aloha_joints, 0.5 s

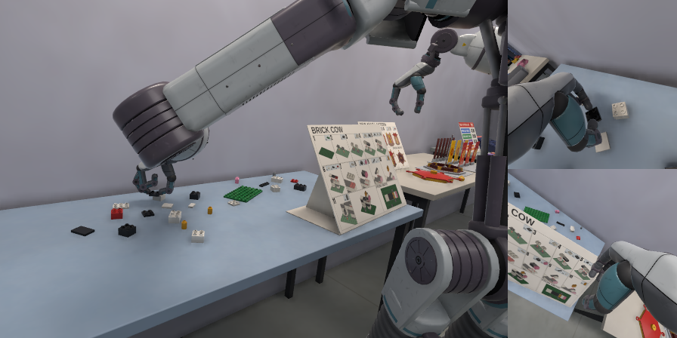R joints 84 56 -69 117 -104 79 -158, 594 -178 382, -17 -14 -98, 78 59 -22, 45, tips 21 26 153, 30 90 155, 5 91 154. L joints -4 53 4 98 16 -90 100, 435 715 38, 1 0 -100, 7 -100 0, 13, tips 25 -33 134, 26 -79 136, 9 -55 79. Torso joints 557. Base. Camera -554 477 394, 97 -8 -24, -6 -99 9
[-0.067, 0.931, 0.068, 1.702, 0.281, -1.568, 1.745, 0.11, 0.025, -0.033, 0.134, 0.026, -0.079, 0.136, 0.009, -0.055, 0.079, 1.459, 0.973, -1.198, 2.047, -1.811, 1.373, -2.754, 0.37, 0.021, 0.026, 0.153, 0.030, 0.090, 0.155, 0.005, 0.091, 0.154, 0.557, 0.000, 0.000, 0.000]

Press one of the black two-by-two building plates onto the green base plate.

[0.146, 0.858, -0.175, 1.780, 0.194, -1.618, 1.663, 0.00, 0.025, -0.042, 0.131, 0.027, -0.069, 0.132, 0.009, -0.055, 0.079, 1.457, 0.973, -1.199, 2.046, -1.811, 1.371, -2.754, 0.37, 0.021, 0.026, 0.153, 0.030, 0.090, 0.155, 0.006, 0.091, 0.154, 0.557, 0.000, 0.000, 0.000]
